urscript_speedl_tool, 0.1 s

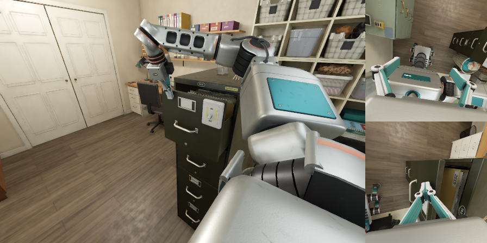R -59 204 659, 20 90 39, 30 -44 85, 0. L -219 -45 117, 0 100 0, 62 0 78, 144. Camera 470, 0 46 89, 100 0 0

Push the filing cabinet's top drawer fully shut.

speedl(in_tool([-0.049, 0.149, 0.088, -0.20, -0.07, -0.08]), a=5) # right
rq_move(255) # right
speedl(in_tool([0.000, 0.000, 0.000, 0.00, 0.00, 0.00]), a=5) # left
rq_move(0) # left
